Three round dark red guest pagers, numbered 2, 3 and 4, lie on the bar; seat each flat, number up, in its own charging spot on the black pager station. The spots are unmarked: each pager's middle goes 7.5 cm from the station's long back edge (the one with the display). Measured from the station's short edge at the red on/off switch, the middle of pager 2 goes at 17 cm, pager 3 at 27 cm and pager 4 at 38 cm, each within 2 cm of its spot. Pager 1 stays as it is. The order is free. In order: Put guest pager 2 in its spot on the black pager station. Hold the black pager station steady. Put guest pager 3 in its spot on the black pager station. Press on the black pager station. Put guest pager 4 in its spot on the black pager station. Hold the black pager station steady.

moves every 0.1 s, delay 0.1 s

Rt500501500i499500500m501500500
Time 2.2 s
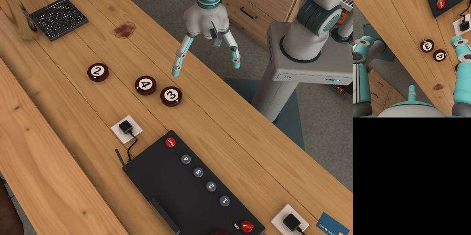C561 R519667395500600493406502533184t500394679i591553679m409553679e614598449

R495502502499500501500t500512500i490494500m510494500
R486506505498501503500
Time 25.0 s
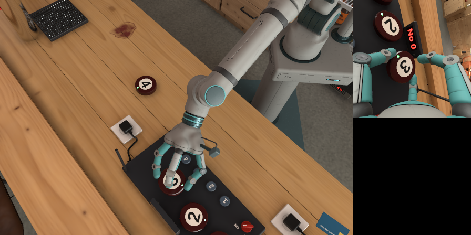C561 R497707306470558424409459505068t500447679i521512671m454530679e592618422

R497519495t501521494i502501501m520473490
R498512499t501515496m518484494
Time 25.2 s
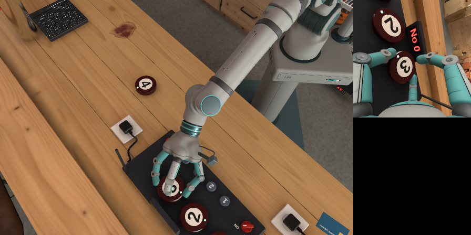C561 R496713304470558424409459505068t500447679i520511671m454530679e589623418

R499506501t500505499i500501500m505493499
R500503501t500499500i499500499m499500500
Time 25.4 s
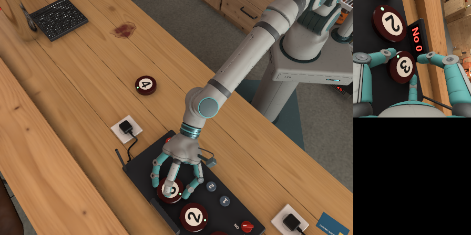C561 R496715304470558424409459505069t500447679i522512672m455531679e588624418

Rt500497500i501501499m496500500
Rt500495500i504502500m495501500
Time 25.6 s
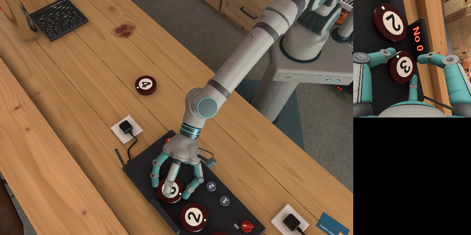C561 R496715304470557424409459505071t500446679i521512671m453532680e588624418

Rt500483500i529516506m485505499
Rt500483500i532518507m484505499
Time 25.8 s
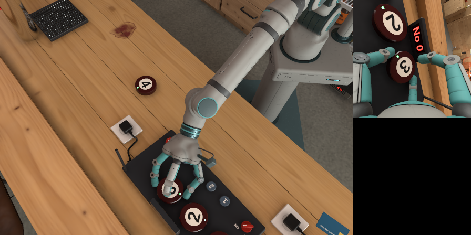C561 R496715304470557424409459505077t500443679i524514671m450532679e588624418

Rt500490500i528516506m492502500
Rt500495500i515509502m500499500
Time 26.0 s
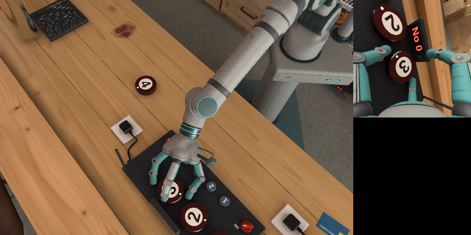C561 R495715304469557424409459506102t500434679i542524676m441535679e588624418

Rt500497500i507504501m503497500
R501501501
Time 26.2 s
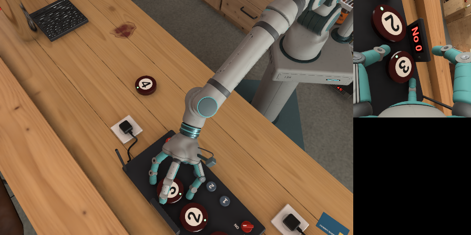C561 R495714304469557424409459506115t500432679i555532678m440535679e588624418

R502498502i502501500
R503490505t500497500
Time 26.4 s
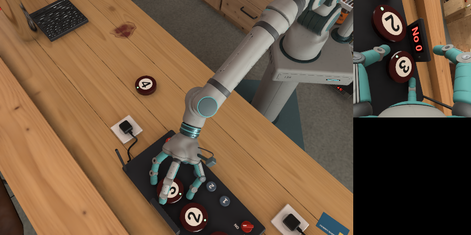C561 R496714304470557424409459506115t500431679i557533679m442534679e588624418

R503481509t500501500
R501476519500502500500t500503500
